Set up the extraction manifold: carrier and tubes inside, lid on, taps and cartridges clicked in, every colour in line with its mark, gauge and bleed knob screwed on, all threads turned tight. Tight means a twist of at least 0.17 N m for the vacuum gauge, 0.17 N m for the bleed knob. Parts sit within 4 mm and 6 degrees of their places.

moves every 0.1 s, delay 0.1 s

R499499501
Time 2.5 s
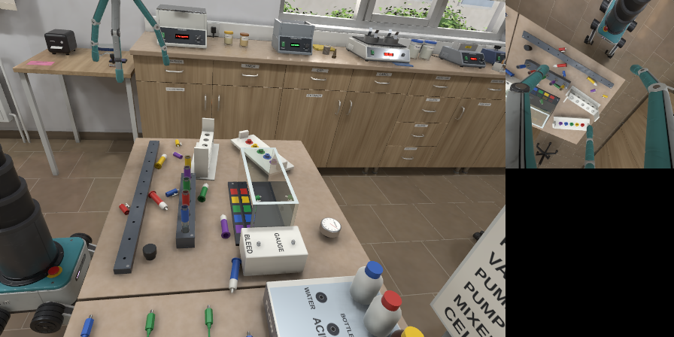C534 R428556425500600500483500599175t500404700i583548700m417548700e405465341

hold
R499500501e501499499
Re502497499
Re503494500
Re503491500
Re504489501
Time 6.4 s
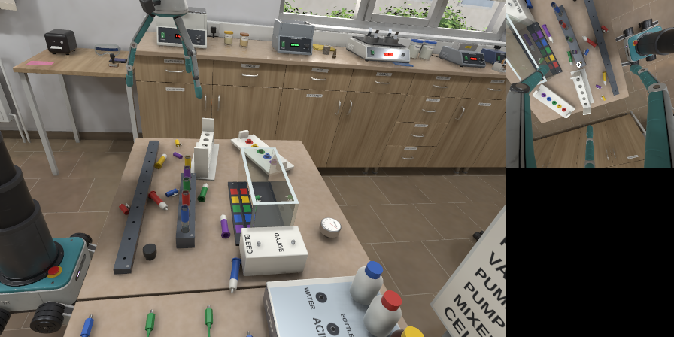C534 R459563418501600503423499564175t500404700i583548700m417548700e427489332

R524515466497493500500e497535483
R517512473497495501500
R510508482
R505503491e498511495
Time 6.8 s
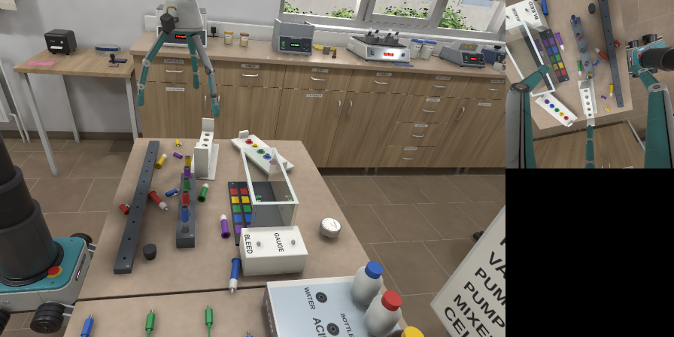C534 R465567407500600501419499558175t500404700i583548700m417548700e426498327

R501501497
hold
hold
hold
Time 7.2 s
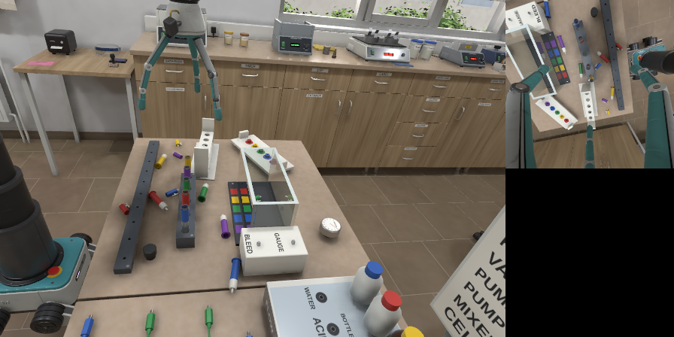C534 R466568406500600500419500558175t500404700i583548700m417548700e426500327

hold
hold
R498498501
R497497502
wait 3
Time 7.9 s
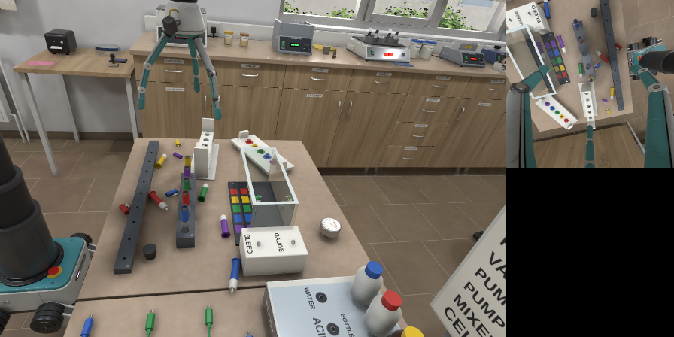C534 R466568406500600500419500558175t500404700i583548700m417548700e426500327

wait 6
R499500501e499500498
Re499498499
hold
Re499491499
R498500501e499490499
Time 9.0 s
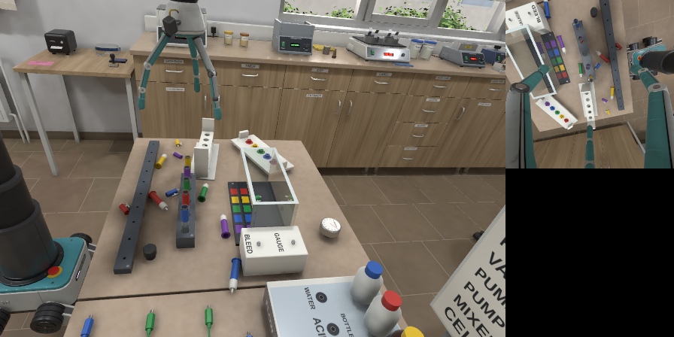C534 R466568406500600500419500558175t500404700i583548700m417548700e426499327

R499498501e499488499
Re499492499
hold
hold
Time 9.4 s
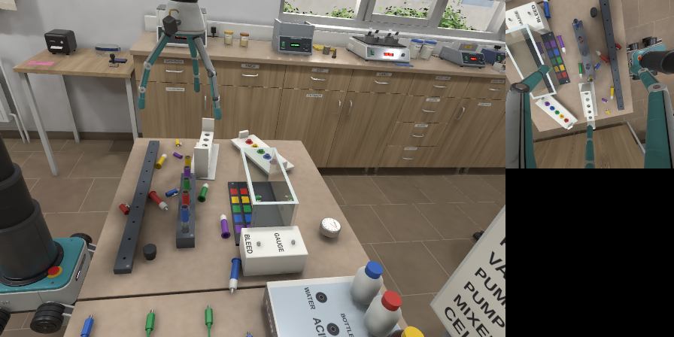C534 R466568406500600500419500558175t500404700i583548700m417548700e426495327

hold
hold
hold
B500500505
B500500517
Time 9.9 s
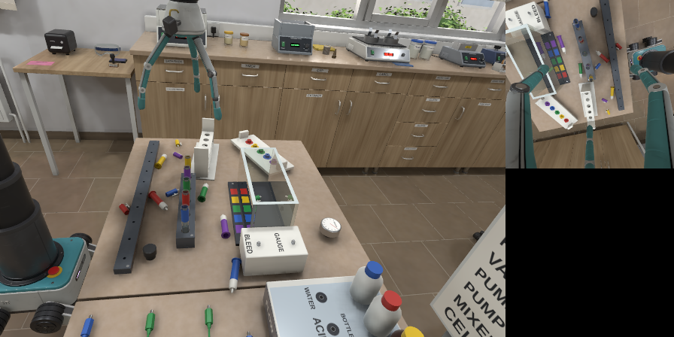C534 R466568406500600500419500558175t500404700i583548700m417548700e426495327

B500500532
B500500546
B500500557
B500500564
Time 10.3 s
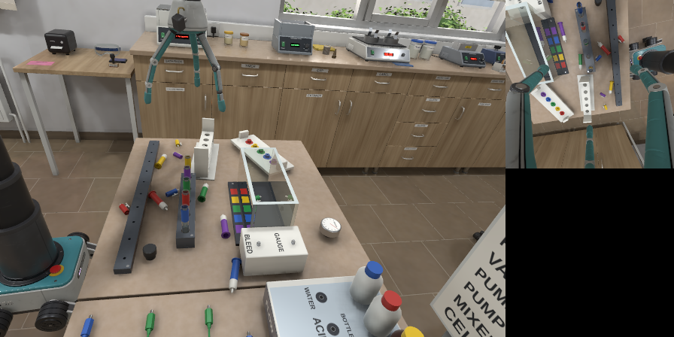C534 R466568422500600500413500549175t500404700i583548700m417548700e437495342

B500500569
B500500570
B500500568
B500500561
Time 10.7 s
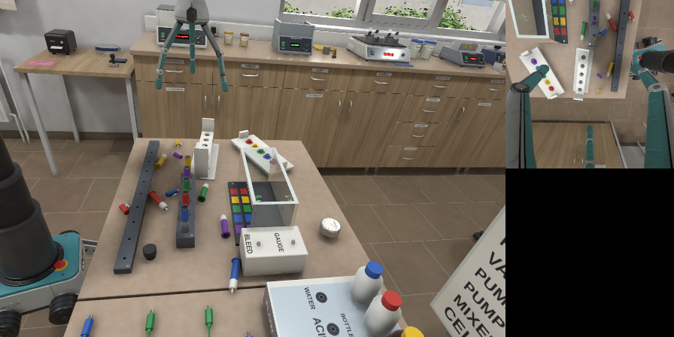C534 R461568452500600500404500529175t500404700i583548700m417548700e450495367

B500500552
B500500540
B500500525
B500500510
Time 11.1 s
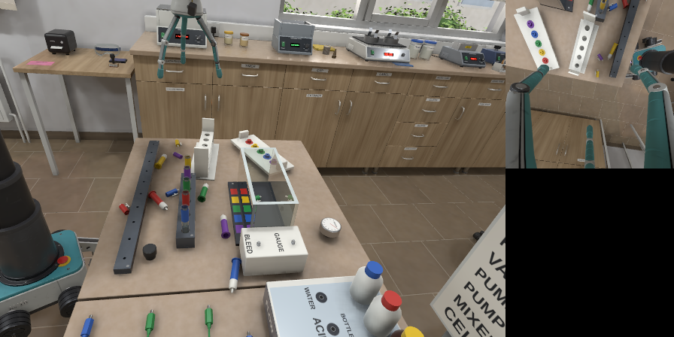C534 R454568472500600500401500515175t500404700i583548700m417548700e455495383

hold
hold
hold
hold
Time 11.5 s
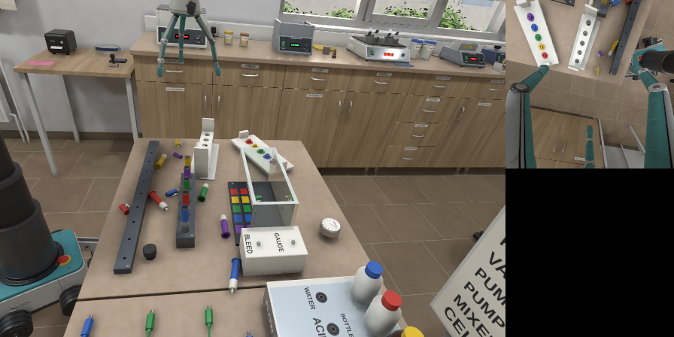C534 R454568472500600500401500514175t500404700i583548700m417548700e455495383

hold
R502500494500496500500t500503500i498499500m502499500
R508503487500492500500t500508500i493496500m507496500
R515506477500485500500t500512500i490494500m510494500
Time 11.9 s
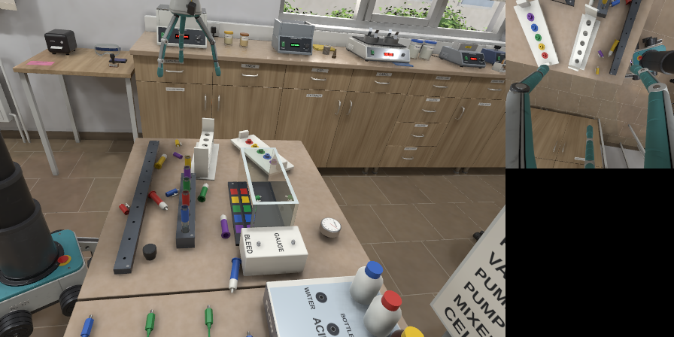C534 R454568472500600500401500512175t500406700i582547700m418547700e455495382

R520508470500481500500t500511500i490494500m510494500
R523509466500478500500t500511500i491495500m510495500
R525509464500476500500t500511500i490495500m510495500
R525509464500476499500t500511500i491495500m509495500
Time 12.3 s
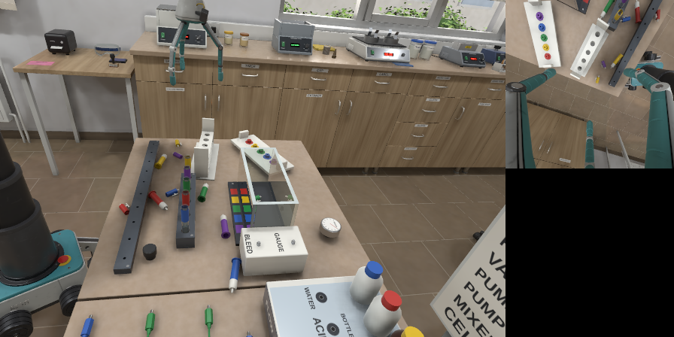C534 R460571463500600500400500494148t500420700i570540700m430540700e455496374

R525510463500476499500t500511500i491494500m509494500
R525510463500476499500t500511500i491494500m509494500
R525510463500476500500t500511500i490494500m510494500
R525509464500476500500t500511500i490495500m510495500
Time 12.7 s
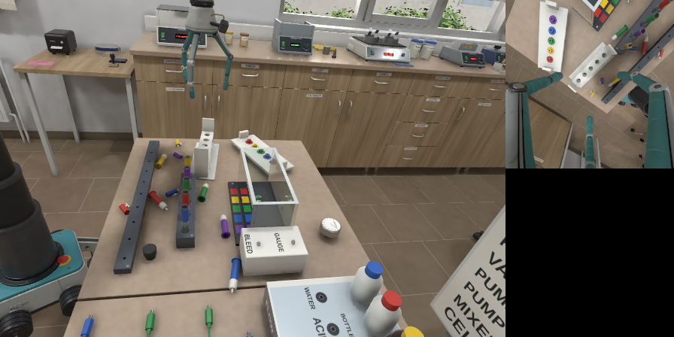C534 R470575449500600500407500463116t500436700i556532700m444532700e453498360

R525510464500476500500t500511500i490495500m510494500
R525510464500476499500t500511500i490494500m510494500
R525510464500476499500t500512500i490494500m510494500
R525509463500476499500t500512500i490494500m510494500
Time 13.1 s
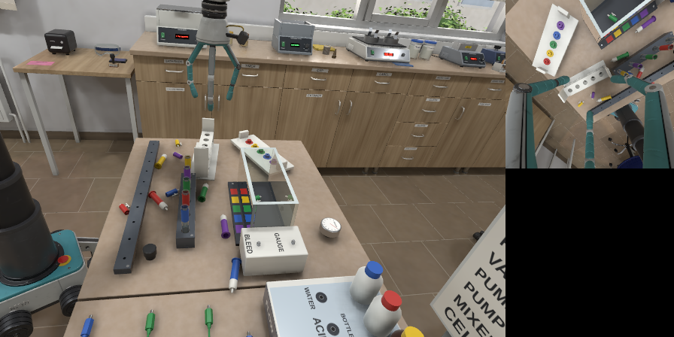C534 R479578437500600501421500439087t500451700i544525700m457525700e451499351

R525509463500476500500t500512500i490494500m510494500
R525509463500476500500t500510500i489494500m511494500e493498478
R525510464500476500500t500505500i495497500m505497500
R525509464500476499500t500503500i495497500m504498500
